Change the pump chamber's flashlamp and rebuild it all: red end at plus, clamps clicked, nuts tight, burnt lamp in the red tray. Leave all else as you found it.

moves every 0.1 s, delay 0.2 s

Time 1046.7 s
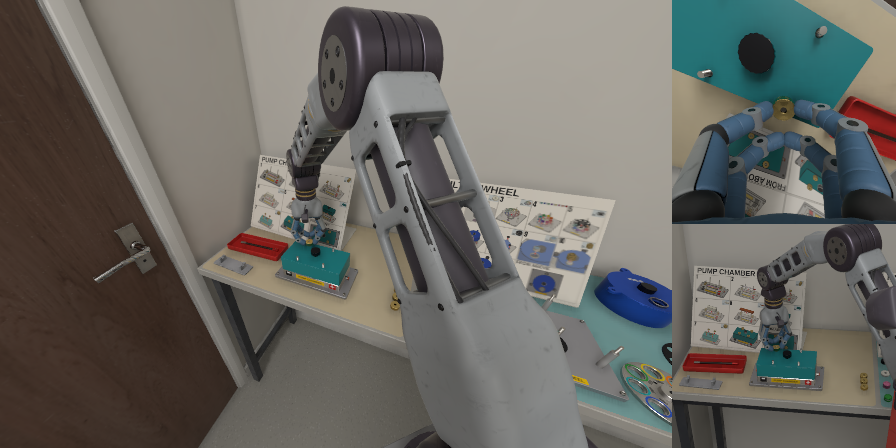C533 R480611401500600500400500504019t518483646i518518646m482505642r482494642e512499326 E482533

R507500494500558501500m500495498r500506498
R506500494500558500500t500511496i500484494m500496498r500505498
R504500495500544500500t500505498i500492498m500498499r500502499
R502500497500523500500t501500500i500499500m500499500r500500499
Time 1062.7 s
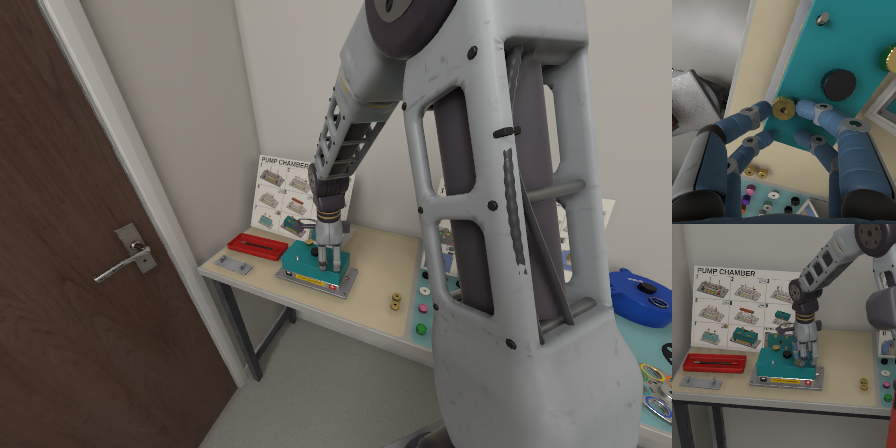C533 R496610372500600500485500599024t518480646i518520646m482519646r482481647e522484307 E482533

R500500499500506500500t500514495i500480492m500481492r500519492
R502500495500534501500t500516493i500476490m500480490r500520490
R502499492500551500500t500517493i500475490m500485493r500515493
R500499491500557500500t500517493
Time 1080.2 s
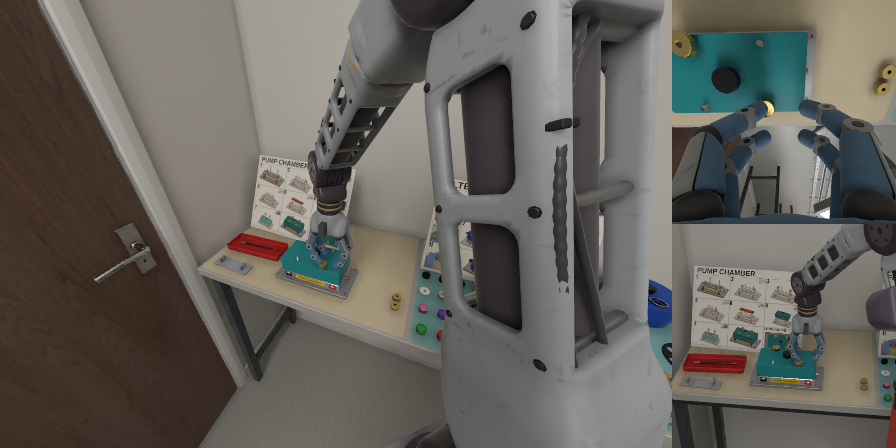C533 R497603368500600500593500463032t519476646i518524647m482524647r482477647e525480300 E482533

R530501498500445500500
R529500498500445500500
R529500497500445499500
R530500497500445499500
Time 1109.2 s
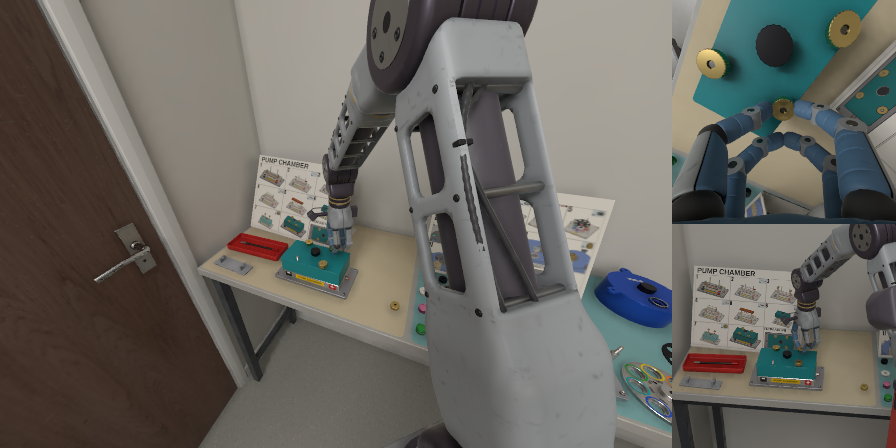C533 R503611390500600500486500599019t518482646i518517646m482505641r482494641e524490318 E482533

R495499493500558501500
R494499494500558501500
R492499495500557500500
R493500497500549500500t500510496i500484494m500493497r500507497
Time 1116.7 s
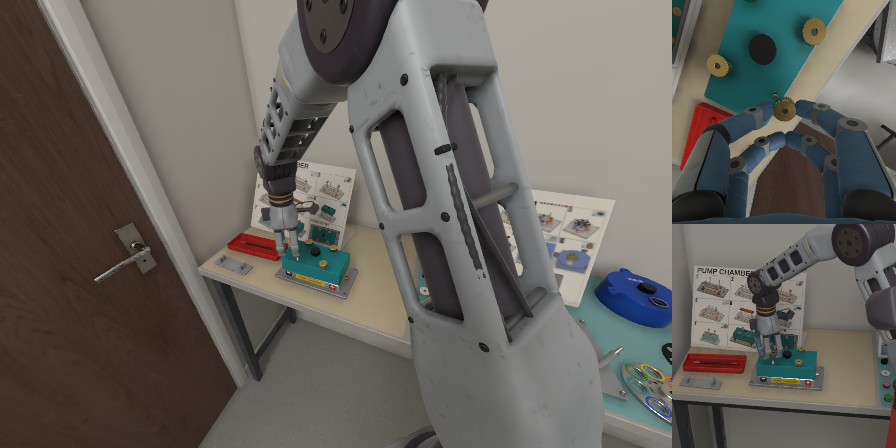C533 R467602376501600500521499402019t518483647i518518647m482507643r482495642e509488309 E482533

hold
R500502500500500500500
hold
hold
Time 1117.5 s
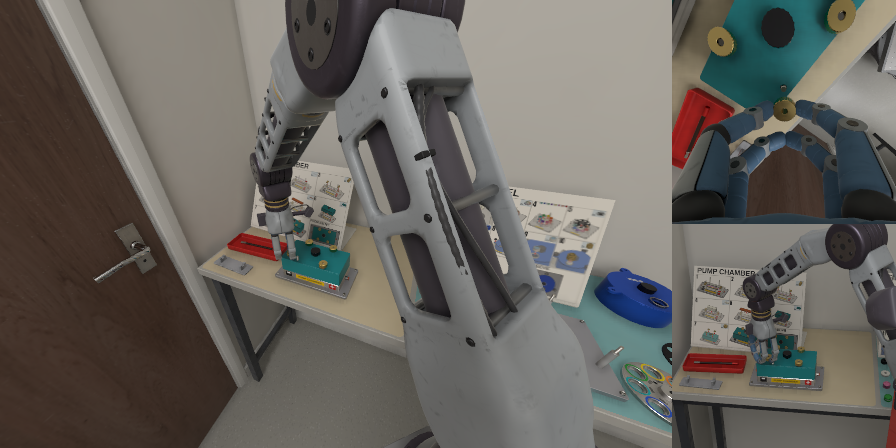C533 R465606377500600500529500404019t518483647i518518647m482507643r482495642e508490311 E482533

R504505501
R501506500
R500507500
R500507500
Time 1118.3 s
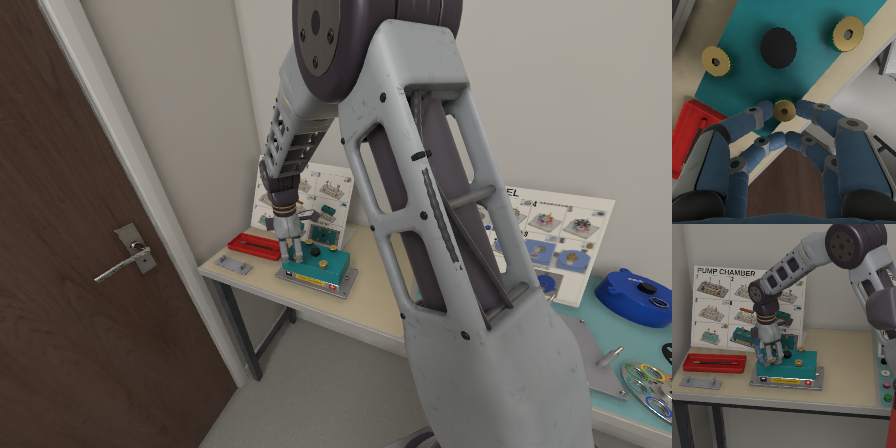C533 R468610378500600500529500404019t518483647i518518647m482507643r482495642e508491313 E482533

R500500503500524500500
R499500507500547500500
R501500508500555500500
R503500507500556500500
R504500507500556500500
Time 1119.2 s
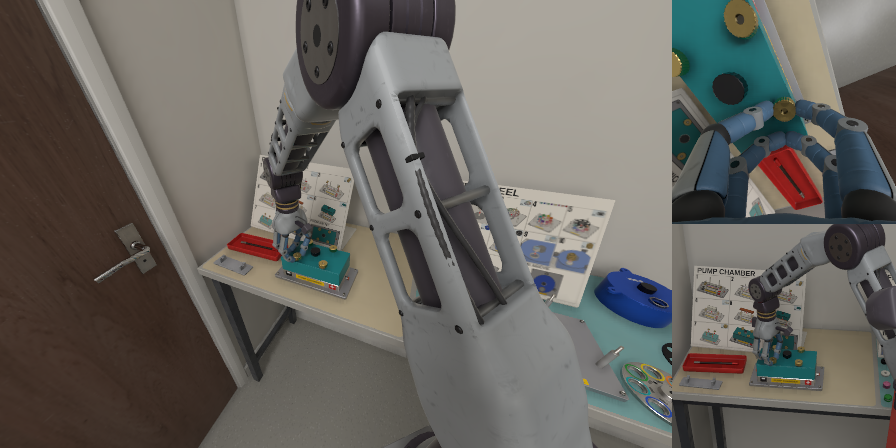C533 R469610382500600500430500429019t518483647i518518647m482507643r482495642e508493316 E482533

R502500501500515500500t500500499i500501500m500501500r500500499
R500500500500504500500t500499500r500499500
R500500500i500501500m500501500
Rt500499500i500501500m500501500r500499500
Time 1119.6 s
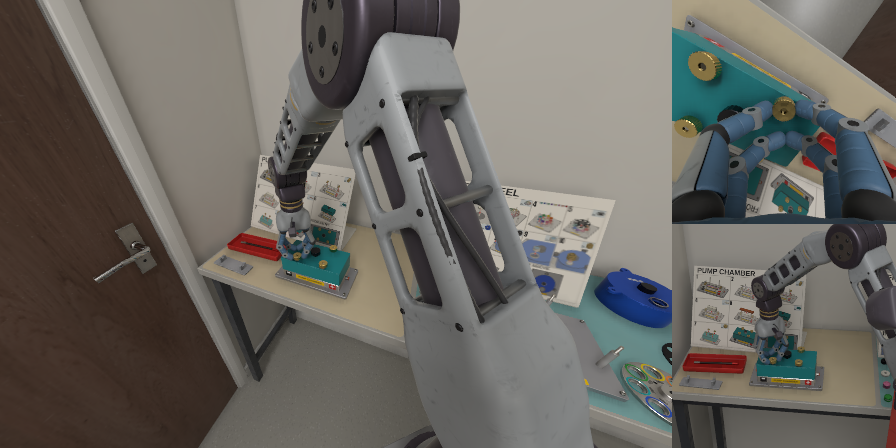C533 R472610383500600500401500485022t518482647i518519647m482508643r482494643e509493316 E482533

Rt500498500i500503500m500503500r500497500
Rt500495500i500505500m500509502r500490502
R499500500500492500500i500504500m500511503r500487503
R495500498500470500500t500498500i500501500m500510503r500488503
R493500496500452500500i500499500
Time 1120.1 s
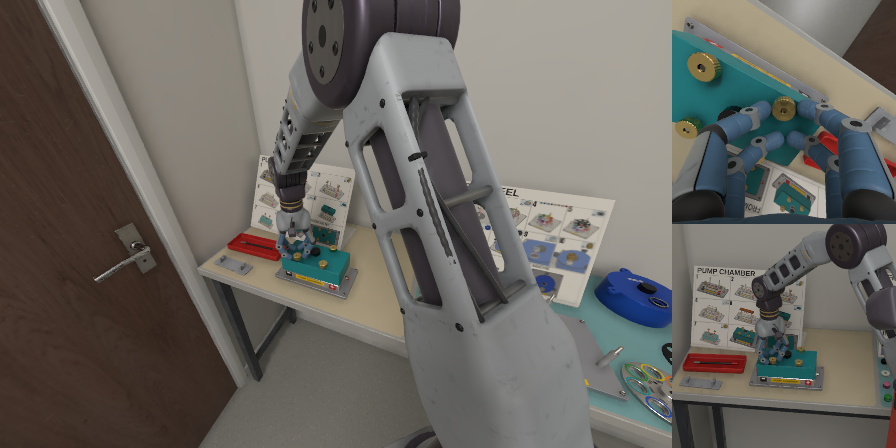C533 R472610384500600500401500485028t518479647i518523647m482512644r482490643e509493316 E482533

R493500495500445500500m500504501r500496502
R494500495500444500500t500504500i500497500m500498501r500501501
R495500493500443500500t500506499i500494499m500495500r500504500
R497500492500443500500t500506500i500494500r500505500
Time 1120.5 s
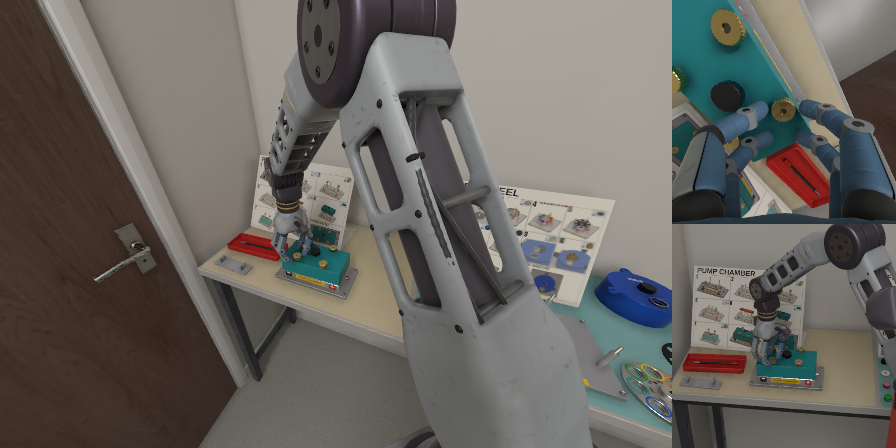C533 R469610382500600500427500431032t518476647i518524647m482521646r482479646e508493315 E482533

R499500491501444500500t500504500i500495500r500504500
R500500493500453500500t500505498i500493498m500493498r500507498
R501500496500475500500t500512495i500484494m500485494r500515494
R500500501500502500500t500516493i500480491m500481491r500518491
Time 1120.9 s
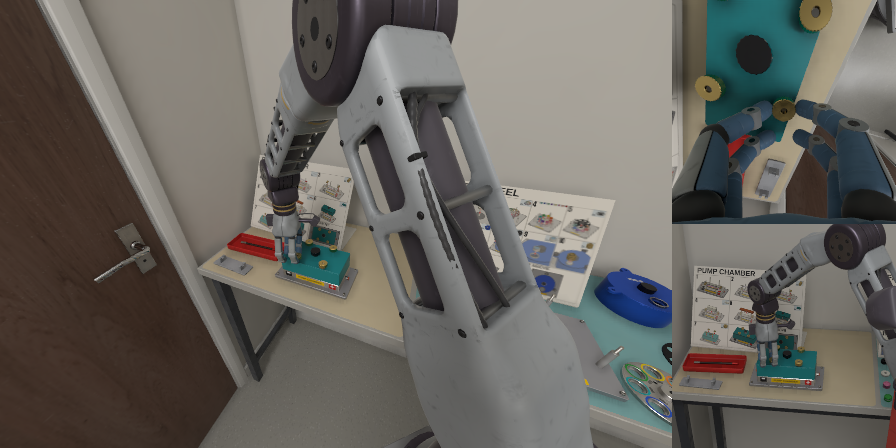C533 R468610379500600500493500400023t518481647i518520647m482517647r482482647e508491313 E482533

R500499505500530500500t500514494i500481492m500487494r500512494
R500499508500548500500t500515494m500492497r500507497
R501499508500554500500t500514495i500482493
R503499508500554500500t500513495m500493498r500506498
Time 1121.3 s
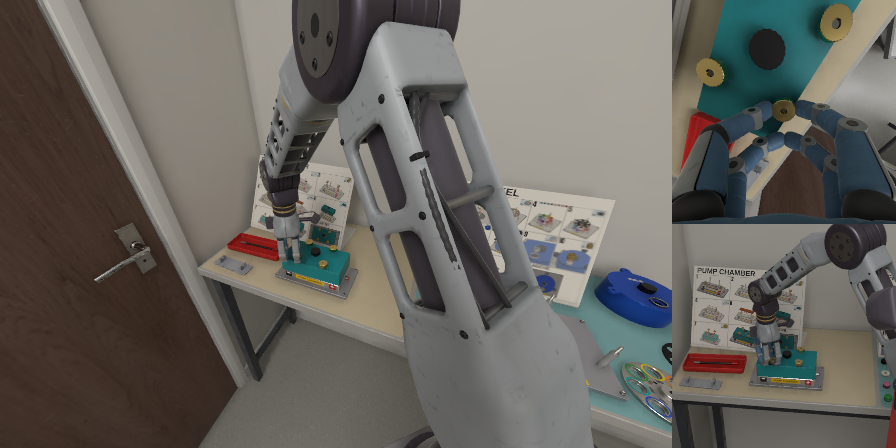C533 R468610378500600500515500401020t518483646i518518646m482506642r482494642e508492314 E482533

R505499507500555500500i500483493m500494498r500505498
R506499506500555500500t500511496i500485495m500496499r500504499
R507500504500555500500t500509497i500487496m500498500r500502500
R506500503500547500500t500506498i500492497m500499499r500501499
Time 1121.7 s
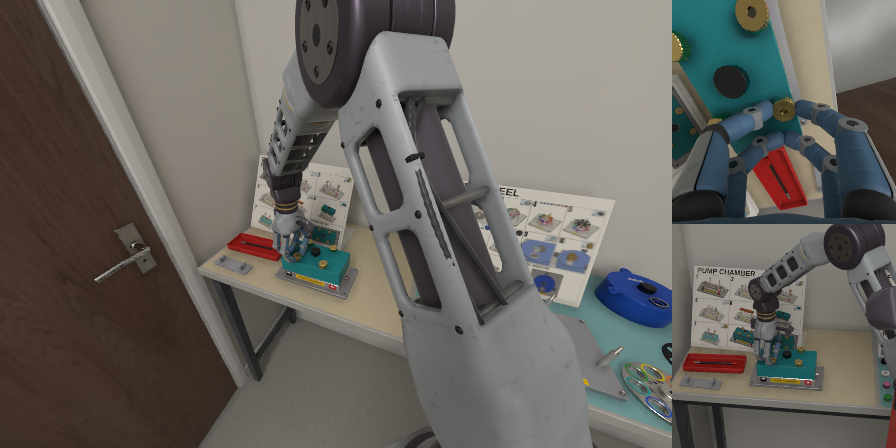C533 R469610382500600500431500427020t518483646i518518646m482505643r482493643e508493315 E482533

R504499502500527500500t500501499i500498499m500499499r500501499
R502500501500511500500t500500499i500501500m500500499r500500499
R500500500
Rt500499500m500501500r500499500
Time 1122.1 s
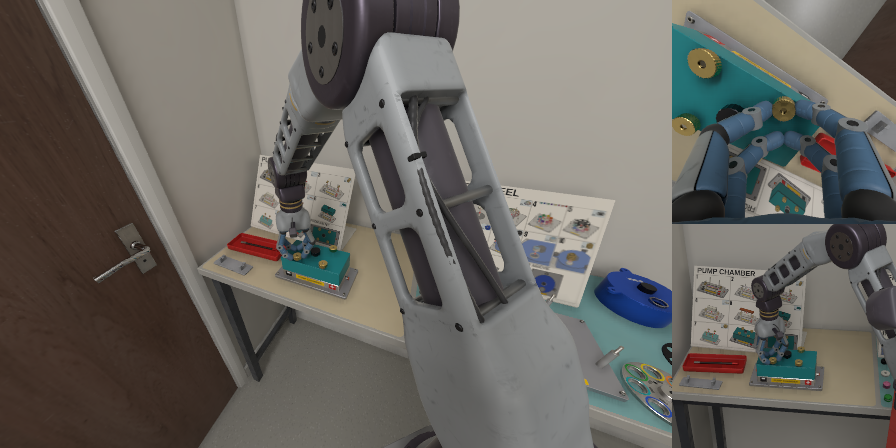C533 R472610384500600500401500483021t518482647i518519647m482506643r482492643e509493316 E482533

Ri500501500m500501500r500499500
Rt500496500i500504499m500504500r500496500
Rt500495500i500505500m500511502r500490502
R498500499500487500500t500496500i500503500m500513503r500489503
R495500498500465500500t501500500i500501500m500511503r500491503
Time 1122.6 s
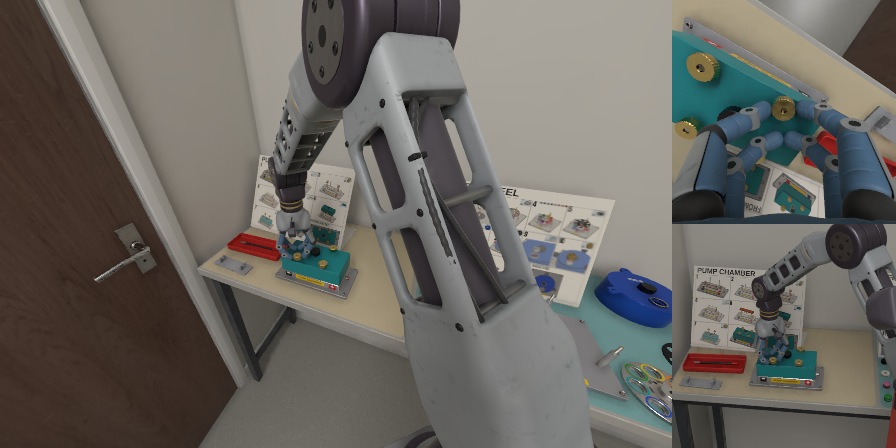C533 R472610384500600500401500486026t518479647i518521647m482508643r482491643e509493316 E482533

R493500496500449500500t500501500i500499500m500507502r500494502
R493500495500444500500t500501500
R495500494500444500500t500503500i500497500m500497500r500502500
R496500493500444500500t500505500i500495500m500495500r500504500
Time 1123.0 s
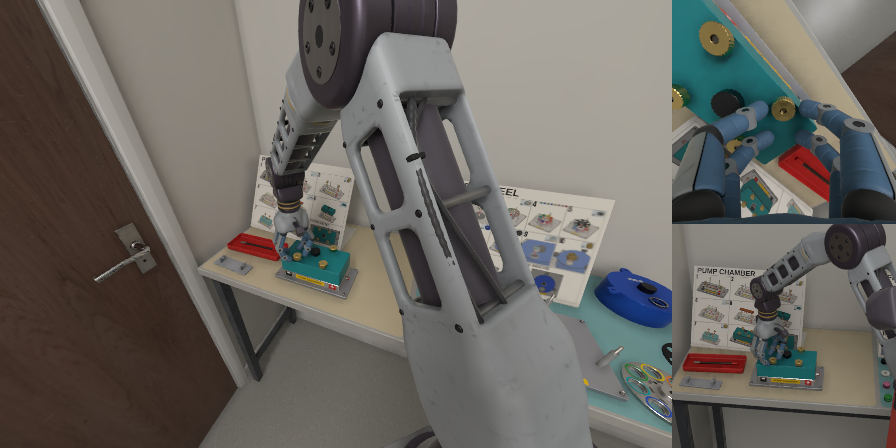C533 R470610383500600500417500444031t518477647i518524647m482521646r482480646e509493316 E482533

R497500492500444500500t500505500i500495500r500504500
R499500491500444499500t500505500i500495500m500497500r500504500
R500500493501457500500t500503499i500495499m500496499r500504499
R500500497500480500500t500510496i500486495m500487495r500513495
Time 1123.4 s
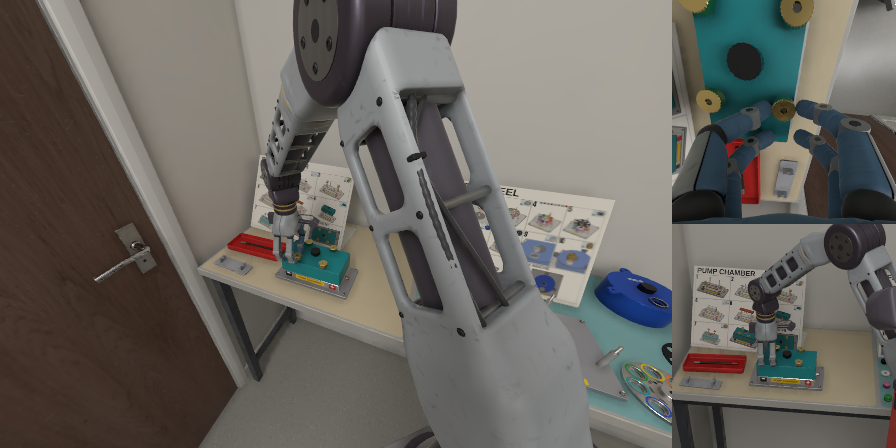C533 R468610380500600500487500401024t518481647i518520647m482518646r482482646e508492314 E482533

R500499502500508500500t500516493i500478490m500479491r500520491
R500500506500534500500t500517492i500477489m500481491r500518491
R501499508500550500500t500518493i500475489m500487494r500513494
R502499508500554500500i500476490r500512495
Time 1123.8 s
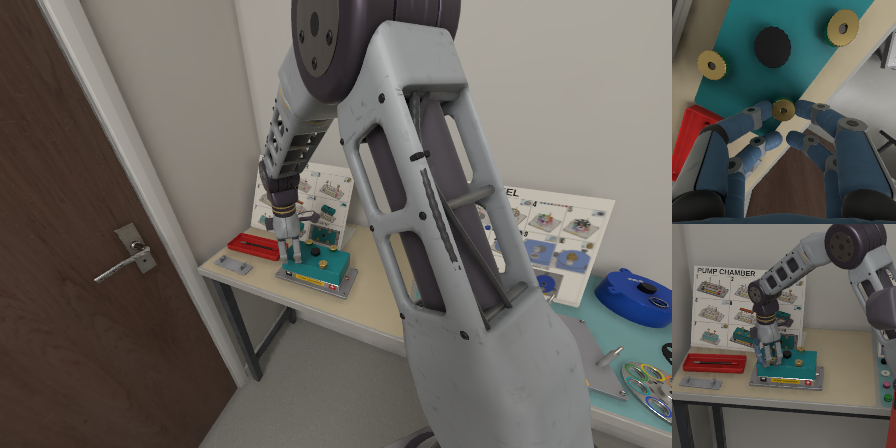C533 R468610378500600500518500402020t518482646i518518646m482506642r482493642e508491313 E482533

R503499507500555500500m500489495r500511495
R505499507500555500500t500516494i500478491m500490496r500510496
R506499506500555500500t500514495i500480492m500492497r500507497
R507499504500554500500t500512495i500483493m500495497r500505498
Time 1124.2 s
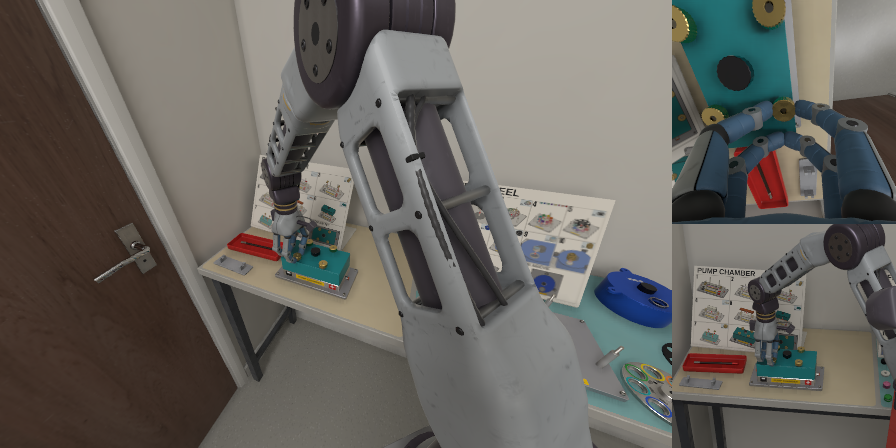C533 R469610381500600500453500412019t518483646i518518646m482505642r482494642e508492315 E482533

R506500502500543500500t500506498i500491497m500497499r500503499
R504500501500524500500t500501500i500499500m500499500r500501500
R501499500500509500500t500500499i500501500m500500499r500500499
R500500500t500500499m500500499r500499500
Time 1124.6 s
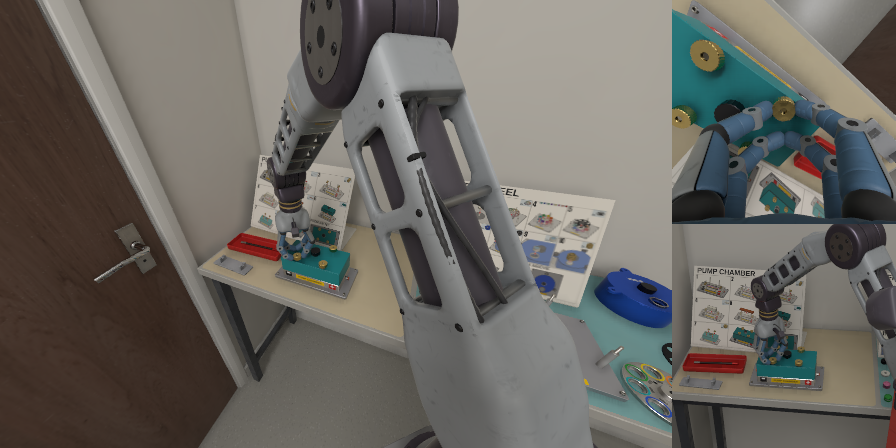C533 R471610383500600500402500478020t518482647i518518646m482506643r482494643e509493316 E482533

R500500500t500500499i500500499m500501499
Rt500499500i500501500m500501500r500499500
Rt500495500i500505500m500505501r500495500
R500500500500498500500t500495500i500505500m500511502r500489502
R497500499500481500500t500497500i500503500m500512503r500488503
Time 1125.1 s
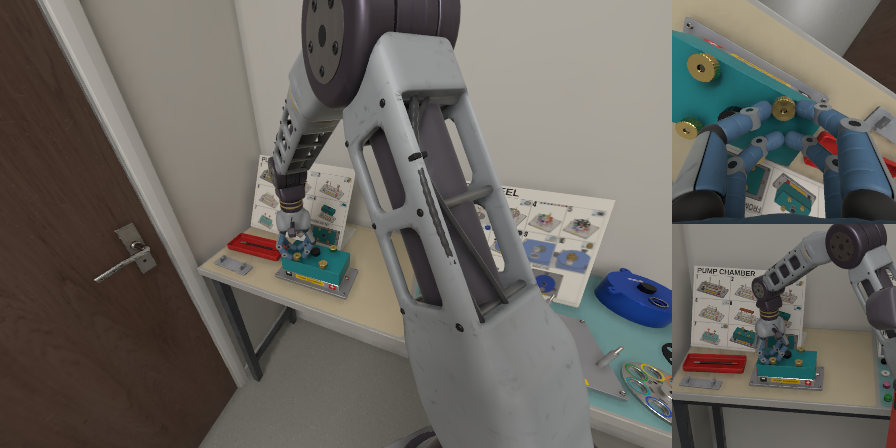C533 R472610383500600500401500486024t518481646i518520647m482508643r482492643e509493316 E482533

R494500498500459500500t501500500i500500499m500510503r500490503
R493500496500447500500t500501500i500499500m500506502
R493500494500444500500m500501501r500499501
R494500493500444500500t500504500i500496500m500496500r500504500
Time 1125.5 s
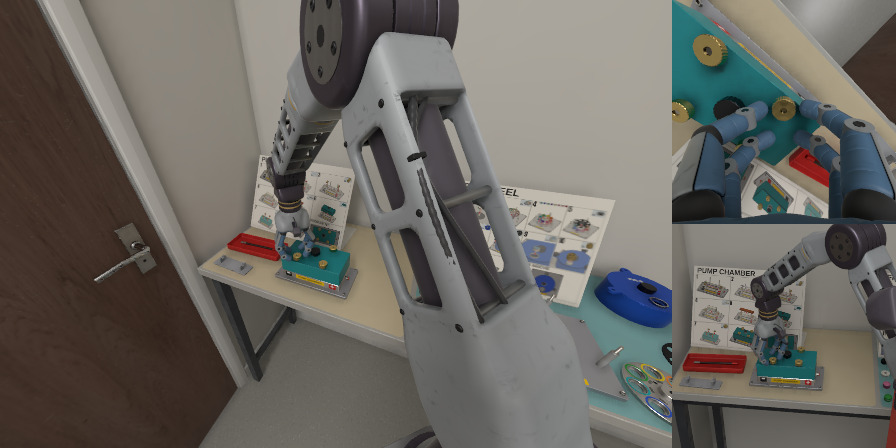C533 R471610383500600500406500466033t518476646i518524647m482518645r482482645e509493316 E482533

R496500492500444500500t500505500i500495500r500504500
R498500492500443500500t500505500i500495500m500496500r500504500
R500500492500445500500t500504500i500496500
R500500494500464500500t500503499i500496499m500496499r500504499
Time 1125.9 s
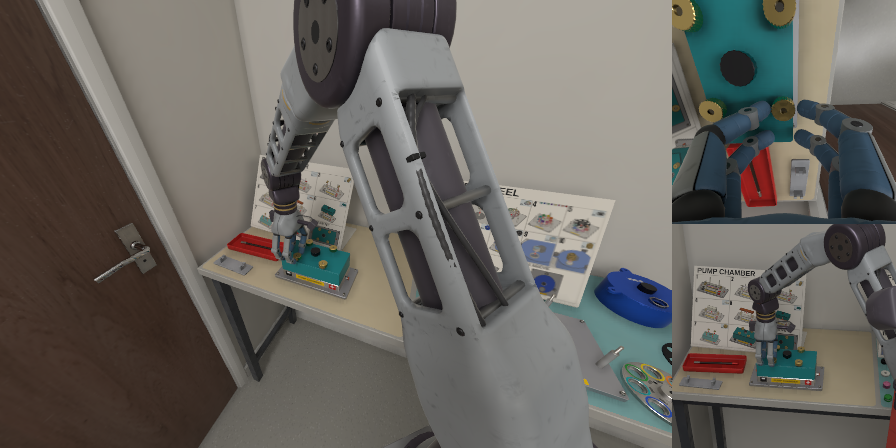C533 R468610381500600500462500408027t518479646i518522646m482519646r482481646e508492314 E482533

R500500498500488500500t500509496i500486495m500487495r500513495
R500500503500517500500t500516493i500478490m500479490r500520490
R500500507500541500500t500517493i500477490m500481491r500519491
R501499508500552500500t500518493i500476489m500487494r500513494
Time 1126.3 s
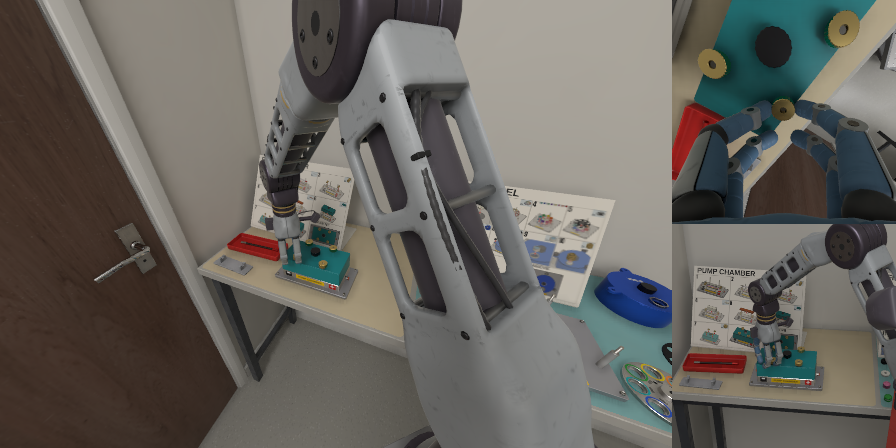C533 R468610378500600500524500403021t518481646i518518646m482512645r482487645e508491313 E482533

R502499508500554500500
R504499507500554500500t500517493i500476490
R505499506500555500500t500516494i500478491m500489495r500511495
R507500505500555500500t500514494i500479491m500491496r500509496
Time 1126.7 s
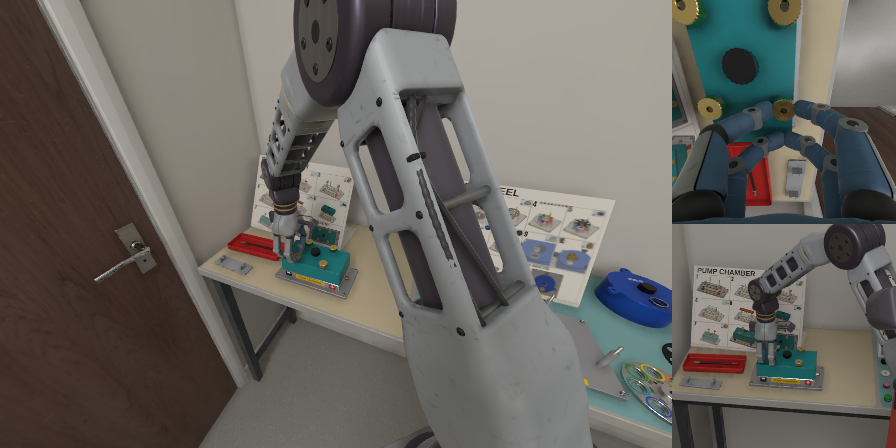C533 R468610381500600500457500410019t518483646i518518646m482505642r482494642e508492315 E482533

R507500504500553500500t500512495i500483493m500493497r500507497
R505499502500538500500t500505499i500493498m500497499r500503499
R503499501500518500500t500500499i500500501m500500499r500500499
R501500500500506500500t500499500i500501500m500500499r500500499
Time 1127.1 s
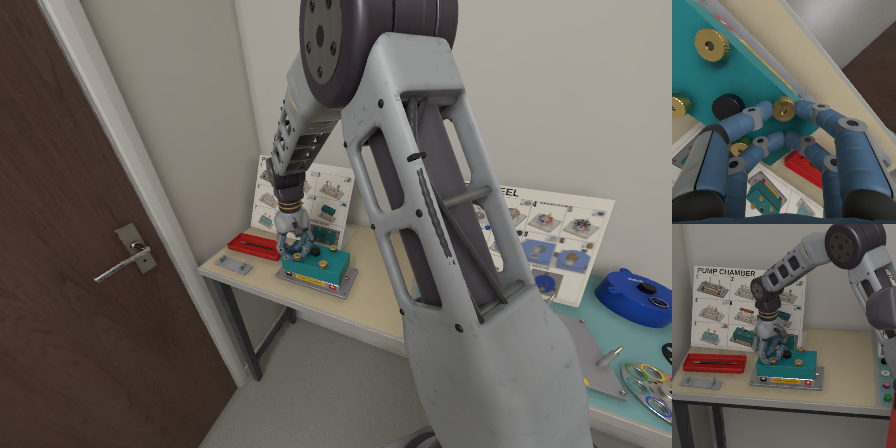C533 R471610383500600500405500469019t518482646i518518646m482506642r482494642e509493316 E482533

Rm500501500r500499500
R500500500i500500499
Rt500498499i500502499m500502500r500498500
Rt500496499i500504499m500504500r500496500
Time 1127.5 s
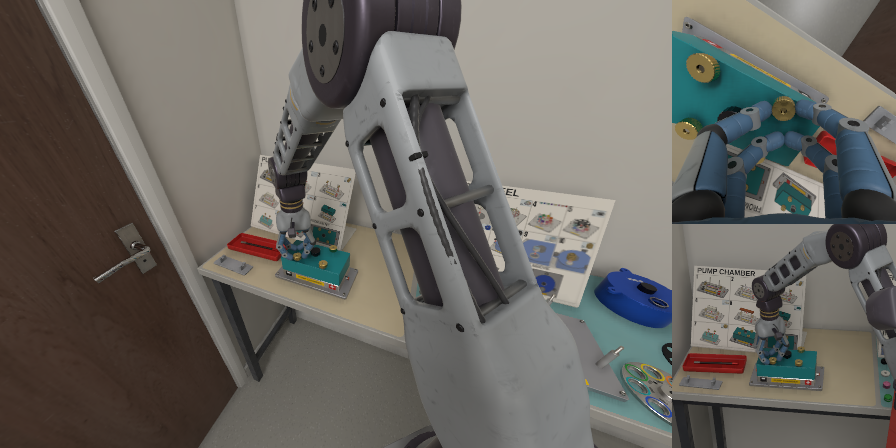C533 R472610384500600500401500486024t518480647i518520647m482507643r482492643e509492316 E482533

R499500499500493500500t500496500i500504500
R496500498500472500500t500498501i500502501m500508502r500492502
R493500497500452500500t500500501i500500501m500510503r500491503
R493500496500445499500m500509503r500491503
R494500494500444499500t500502500i500498500m500502503r500498503
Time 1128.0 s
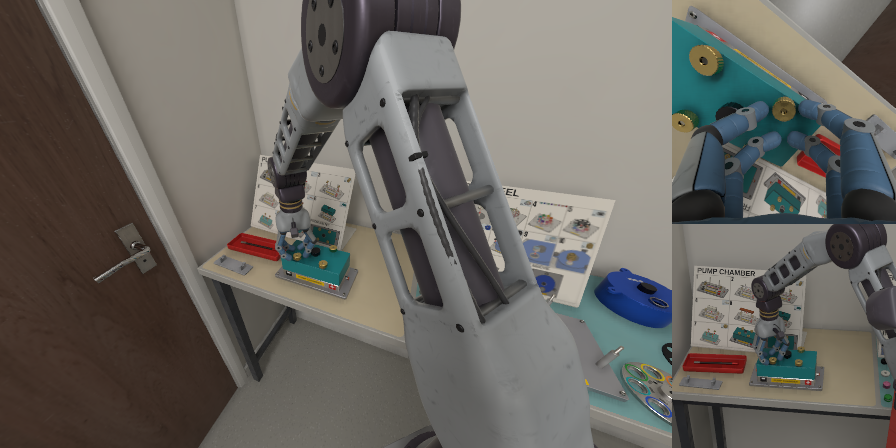C533 R471610383500600500405500468031t518476646i518524646m482512643r482488643e509492316 E482533

R495500493500444500500t500505500i500495500m500498502r500502502
R497500492500443500500t500506500i500495500
R499500492500443500500t500505500i500495500m500498500r500503500
R500500493500451500500t500505498i500493498m500492497r500507497
